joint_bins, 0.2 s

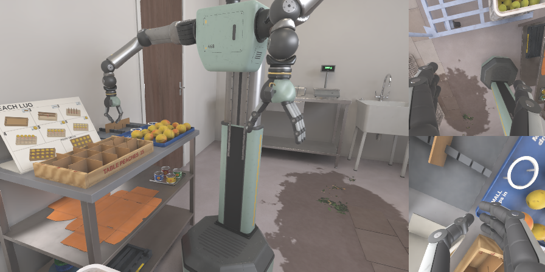R joints 69 98 -108 85 -54 6 -59, 243 -678 117, -5 1 -100, -74 67 4, 9, tips 0 -14 145, 23 12 147, 0 12 147, -23 13 146. L joints -43 131 16 120 -47 9 -125, 431 364 256, 0 0 -100, 0 -100 0, 126, tips 0 76 145, 23 -74 147, 0 -74 147, -23 -74 147. Torso joints 887. Base. Camera 1071 576 421, -79 -56 -27, -58 81 2

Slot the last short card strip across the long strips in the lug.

149 135 101 107 134 140 133 17 128 128 128 128 128 128 128 128 128 128 128 128 126 128 129 127 128 127 128 255 128 128 128 128 128 128 128 128 128 128 128 128 129 128 128 128
